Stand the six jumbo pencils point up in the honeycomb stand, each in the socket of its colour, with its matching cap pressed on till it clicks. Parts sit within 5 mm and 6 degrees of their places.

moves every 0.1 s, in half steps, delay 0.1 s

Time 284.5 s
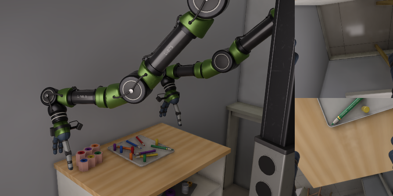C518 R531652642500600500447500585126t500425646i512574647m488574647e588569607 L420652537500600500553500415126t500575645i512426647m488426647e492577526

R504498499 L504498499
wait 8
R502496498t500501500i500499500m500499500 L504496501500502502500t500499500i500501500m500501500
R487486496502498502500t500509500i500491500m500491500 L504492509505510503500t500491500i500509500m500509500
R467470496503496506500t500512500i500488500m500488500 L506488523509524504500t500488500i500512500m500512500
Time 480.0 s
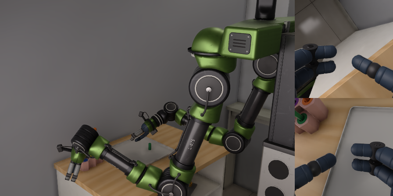C518 R485673624433574511542526587019t500482629i512517631m488517631e600654586 L426670536466593509496489599020t500519630i512482631m488483631e523655495

R578504548474532417500
R571500540477534423500
R559500534481532432500
R539506521489522453500
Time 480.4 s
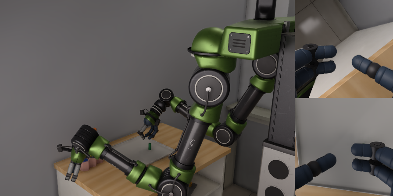C518 R500675633478597504566512574019t500482629i512517631m488517631e590649594 L426670536466593509496489599020t500519630i512482631m488483631e523655495

R520512510495512474500
R508512500498504490500
R504506499
hold
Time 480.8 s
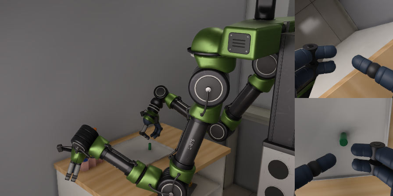C518 R506677636500600501575500566019t500482629i512517631m488517631e586646598 L426670536466593509496489599020t500519630i512482631m488483631e523655495

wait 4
R502500498
hold
hold
hold
R502512502
R502524502
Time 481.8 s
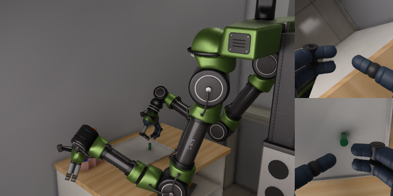C518 R505677635500600500575500566019t500482629i512517631m488517631e586646598 L426670536466593509496489599020t500519630i512482631m488483631e523655495

R502536502
R502538500
R502536500
R502530500500500500500
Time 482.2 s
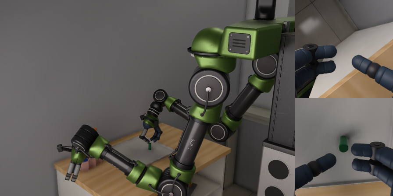C518 R505683636500600500575500566019t500482629i512517631m488517631e586647597 L426670536466593509496489599020t500519630i512482631m488483631e523655495

R502520500
R502514500
R502506500500500500500
R502502500
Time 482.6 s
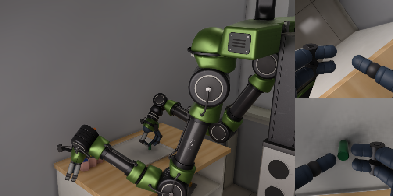C518 R505687636500600500575500566019t500482629i512517631m488517631e587647597 L426670536466593509496489599020t500519630i512482631m488483631e523655495

hold
hold
Rt500505500i500495500m500495500
hold
Ri500495500m500495500
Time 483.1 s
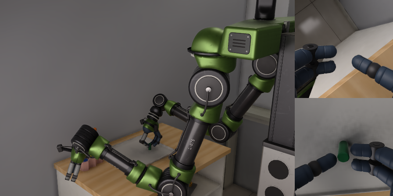C518 R505688636500600500575500566015t500484629i512516631m488515631e587647597 L426670536466593509496489599020t500519630i512482631m488483631e523655495

Rt500505500i500495500m500495500
Rt500500501i500499500m500495500
Rt500499500m500495500
Ri500500499m500495500
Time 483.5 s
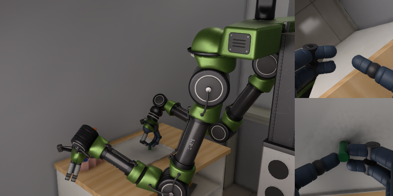C518 R505688636500600500575500566008t500486630i512513631m488510631e587647597 L426670536466593509496489599020t500519630i512482631m488483631e523655495

Rt500502499i500498499m500500499
Rt500504498i500497499m500500499
hold
hold
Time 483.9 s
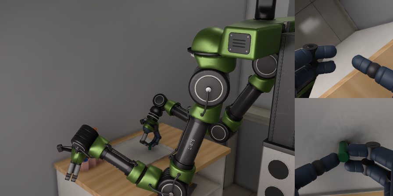C518 R505688636500600500575500566006t500487629i512513631m488508630e587647597 L426670536466593509496489599020t500519630i512482631m488483631e523655495

hold
R502484500
R498464498t500502500i500497498
R480436492500498500500
